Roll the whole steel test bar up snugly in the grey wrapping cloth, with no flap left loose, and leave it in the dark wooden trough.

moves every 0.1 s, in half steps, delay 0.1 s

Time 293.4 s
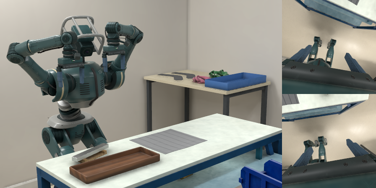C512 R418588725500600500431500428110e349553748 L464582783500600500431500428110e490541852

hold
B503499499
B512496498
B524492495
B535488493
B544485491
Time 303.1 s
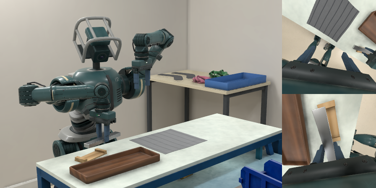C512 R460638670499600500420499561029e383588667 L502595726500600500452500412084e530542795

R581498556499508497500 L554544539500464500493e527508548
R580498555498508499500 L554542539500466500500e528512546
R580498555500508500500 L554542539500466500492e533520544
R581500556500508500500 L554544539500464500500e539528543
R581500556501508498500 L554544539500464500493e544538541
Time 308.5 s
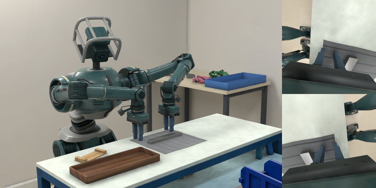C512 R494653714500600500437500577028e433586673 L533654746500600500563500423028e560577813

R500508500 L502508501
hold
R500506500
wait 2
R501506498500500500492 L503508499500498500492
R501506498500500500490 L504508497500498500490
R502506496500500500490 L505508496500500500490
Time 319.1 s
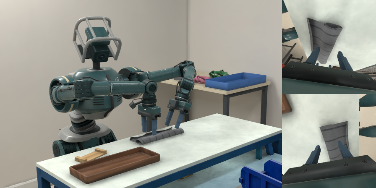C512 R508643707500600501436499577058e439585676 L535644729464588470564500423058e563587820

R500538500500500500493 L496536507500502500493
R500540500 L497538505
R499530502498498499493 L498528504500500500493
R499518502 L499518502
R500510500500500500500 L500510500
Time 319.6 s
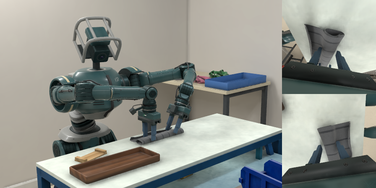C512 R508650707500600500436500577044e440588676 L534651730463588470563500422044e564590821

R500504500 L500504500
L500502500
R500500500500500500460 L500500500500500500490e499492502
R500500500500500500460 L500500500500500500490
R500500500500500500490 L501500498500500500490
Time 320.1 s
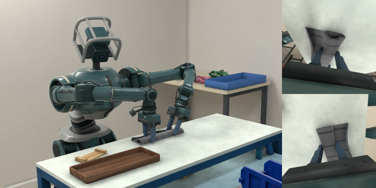C512 R508652707500600500436499577035e440589676 L534652730463588471563500423036e564590820

R501500498500502500490 L501502498500500500490
R501500498500502500490 L500502500500500500490
R501500498500500500490 L500502500500500500490
L500502500500502500490
hold
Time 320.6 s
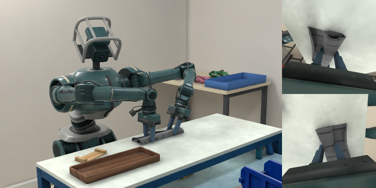C512 R507652707500600500436500577033e440589676 L534652730463588471564501423033e564590820

hold
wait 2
R499464493494500495500 L497464496492500494500
R496428487489500490500 L495428488486500488500
R486412470485502485500 L485414472482502486500
R479420453481502485500 L478422455482502486500
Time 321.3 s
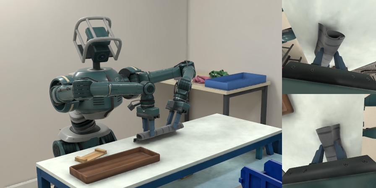C512 R507642705505600495436507576033e438585676 L534643728468588465564492423033e563587822

R473436434481502485500 L472436438482502484500e491460461
R466450423482502484500 L465450425480502483500e488460444
R463468415486500488500 L460468416484502487500e485464429
R462480413490500493500 L461480414490502493500e482472418
R462488413492502494500 L461492414493502496500e479482415
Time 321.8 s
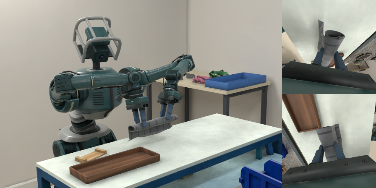C512 R498629686517596479438527574033e420577671 L525630709480585451561472426033e560577809

R460494412492502494500 L460498413493502496500e476490413
R460498412494500495500 L458500412493502496500e469492412
R460500412494500495500 L458500412496500495500e464494413
R462500413494502495500 L460500413496500495500e460498416
R460500412493502496500 L460500413495502497500e457504419
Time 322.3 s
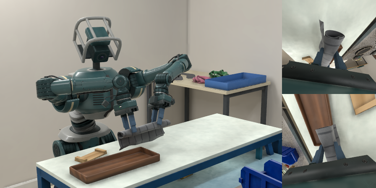C512 R487629661522594474440534572033e402581667 L514629684483583447559465427033e553574786

R460498412493502496500 L460502413495502497500e453510421
R460498413494502495500 L458502412495502497500e448514423
R462498413494500495500 L460500413494502495500
R462498413494500495500 L460500413494502495500
R461498414494502495500 L460500413495502497500
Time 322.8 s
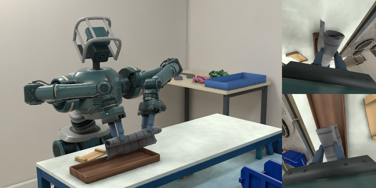C512 R476629637526591469442540570033e389586666 L503630660486581442557459429033e539576764

R462500417493502496500e478508502 L459500415495502497500
R467498424495502497500e485502503 L465500425496500495500
R473496439496500495500 L471500440495500497500
R480496456 L477500454495502497500
R487496468496502498500 L485500468
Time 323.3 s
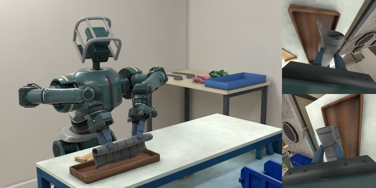C512 R467630616529589465443545569033e383589667 L494630640489579439556454431033e519585748

R495496484 L490498484
hold
R501496503 L499498502
hold
hold
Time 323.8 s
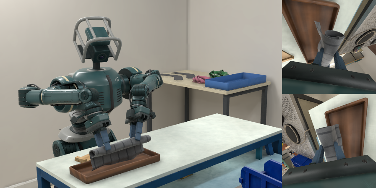C512 R465630613529589464444546568033e383590667 L492630636489578439556453431033e513587744

hold
hold
hold
hold
R502524501 L500524500
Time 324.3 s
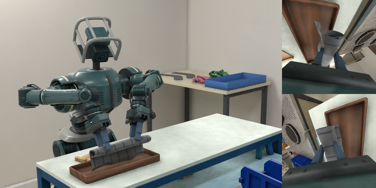C512 R466630613529589464444546568033e383590667 L492631636489578439556454431033e513587744

R502550501 L497552501
R498560504 L496560503
R495550509 L494550508
R490536515504500502500 L488540514503502504500
R487528520509500505500 L484530518506502505500
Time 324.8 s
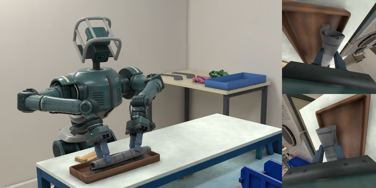C512 R465643614529589464444546569033e382594666 L492643637489578439555454431033e515592744

R483520523511500508500 L481522524511500508500
R483516525516500513500 L480516526516500513500
R484510521518502514500 L482510522518502514500
R487506516518502514500 L484508517518502514500
R489504512519502515500 L488506514518502514500
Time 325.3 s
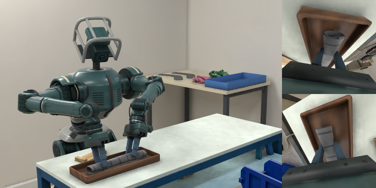C512 R461648620519595476440531574033e382595666 L487649643480584450560470426033e516595744

R494506508518502514500 L491504509518502514500
R498504504511502510500 L495504506511502508500
hold
hold
hold
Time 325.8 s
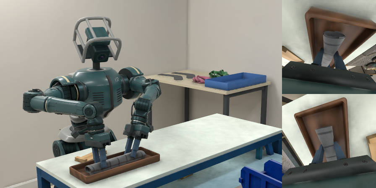C512 R460649621511598486437518576033e388594665 L486649644473587458562482424033e512598742

R500498500500500500500 L500498500500500500500
hold
hold
hold
R500498500500500500500 L500498500500500500500
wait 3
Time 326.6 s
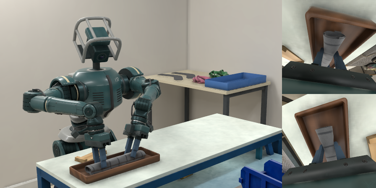C512 R460649621511598486437518575033e388594665 L486649644473587458563483424033e511598742

R500498500500500500513 L500498500500500500513
R500500500 L500500500
hold
hold
R499502502500500500508 L502500501500500500508
R497492501500502500500 L498492504498502499500
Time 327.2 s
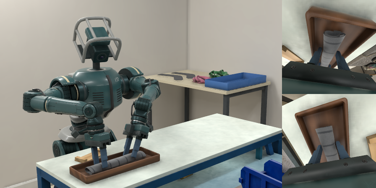C512 R460649621512598486437518575046e388594665 L486649644473587458563483424046e511598742

R496478503 L495478506498504499500
R495456509500502500500 L494458511
R497434519 L494434520
R503420529 L500418530
R508416536500500500503 L507416538500500500503
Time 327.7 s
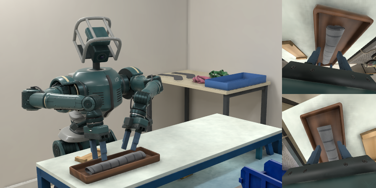C512 R459640623511598486438518576054e386591666 L485640647473587458561482423054e515592744

R514424543 L513424545
R515438549502500501500 L514438550
R511462540 L512462538
L505486516
hold
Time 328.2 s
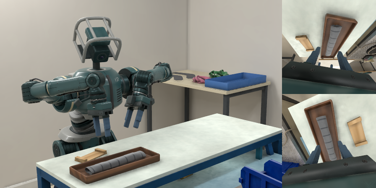C512 R462621635511598486438518576057e387585667 L488622658473586458562482423057e526580753

hold
R502500501
hold
R500500500
hold
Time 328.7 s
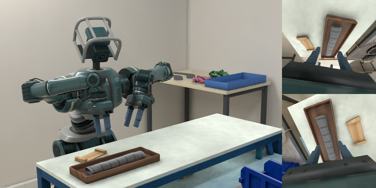C512 R462621635511598486438518576057e387584667 L488622658473587458561482423057e527580753

hold
hold
hold
hold
hold
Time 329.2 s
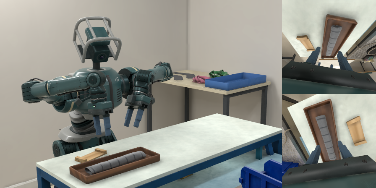C512 R462621635511598486438518576057e387584667 L488622658473587458561482423057e527580753

hold
hold
hold
hold
hold
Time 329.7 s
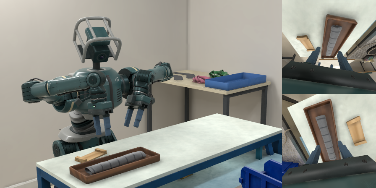C512 R462621635511598486438518576057e387584667 L488622658473587458561482423057e527580753

done
